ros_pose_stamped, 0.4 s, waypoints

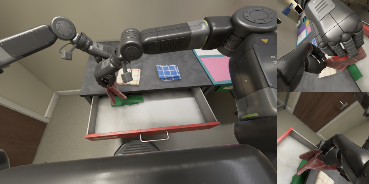R 365 101 1038, 10 5 -99, -1 100 5, 1, tips 16 40 124, 21 57 125, 5 56 125, -12 51 122, -27 53 109. L 465 102 1041, 7 -5 -100, 0 100 -5, 0, tips 15 -42 122, 21 -57 125, 4 -57 124, -12 -52 122, -27 -55 110. Base. Head -5 56. Camera 70 -8 1412, 54 -5 -84, -9 -100 0
right_pose: {position: {x: 0.3653, y: 0.1011, z: 1.0377}, orientation: {x: -0.003, y: 0.998, z: 0.026, w: 0.052}}
right_gripper: {position: 0.0013}
right_thumb: {thumb_x: 0.0157, thumb_y: 0.0402, thumb_z: 0.1237}
right_index: {index_x: 0.0212, index_y: 0.0568, index_z: 0.1254}
right_middle: {middle_x: 0.0045, middle_y: 0.0563, middle_z: 0.1248}
right_ring: {ring_x: -0.0121, ring_y: 0.0512, ring_z: 0.1217}
right_little: {little_x: -0.0271, little_y: 0.0533, little_z: 0.1089}
left_pose: {position: {x: 0.4648, y: 0.1017, z: 1.0406}, orientation: {x: -0.003, y: 0.999, z: -0.025, w: 0.037}}
left_gripper: {position: 0.0005}
left_thumb: {thumb_x: 0.0153, thumb_y: -0.0416, thumb_z: 0.1223}
left_index: {index_x: 0.0209, index_y: -0.0570, index_z: 0.1249}
left_middle: {middle_x: 0.0041, middle_y: -0.0571, middle_z: 0.1245}
left_ring: {ring_x: -0.0121, ring_y: -0.0525, ring_z: 0.1219}
left_little: {little_x: -0.0272, little_y: -0.0550, little_z: 0.1096}
base: {forward: 0.0000, left: 0.0000, turn_left: 0.000}
head: {pan: -0.088, tilt: 0.976}

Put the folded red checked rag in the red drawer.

right_pose: {position: {x: 0.3651, y: 0.0996, z: 1.0381}, orientation: {x: -0.002, y: 0.998, z: 0.026, w: 0.052}}
right_gripper: {position: 0.0000}
right_thumb: {thumb_x: 0.0156, thumb_y: 0.0436, thumb_z: 0.1226}
right_index: {index_x: 0.0209, index_y: 0.0535, index_z: 0.1243}
right_middle: {middle_x: 0.0041, middle_y: 0.0551, middle_z: 0.1244}
right_little: {little_x: -0.0272, little_y: 0.0539, little_z: 0.1089}
left_pose: {position: {x: 0.4644, y: 0.1002, z: 1.0410}, orientation: {x: -0.002, y: 0.999, z: -0.025, w: 0.037}}
left_gripper: {position: 0.0000}
left_thumb: {thumb_x: 0.0164, thumb_y: -0.0496, thumb_z: 0.1193}
left_index: {index_x: 0.0209, index_y: -0.0498, index_z: 0.1227}
left_middle: {middle_x: 0.0044, middle_y: -0.0547, middle_z: 0.1232}
left_ring: {ring_x: -0.0121, ring_y: -0.0524, ring_z: 0.1219}
left_little: {little_x: -0.0270, little_y: -0.0550, little_z: 0.1096}
base: {forward: -0.0210, left: -0.0483, turn_left: -0.001}
head: {pan: -0.085, tilt: 0.976}
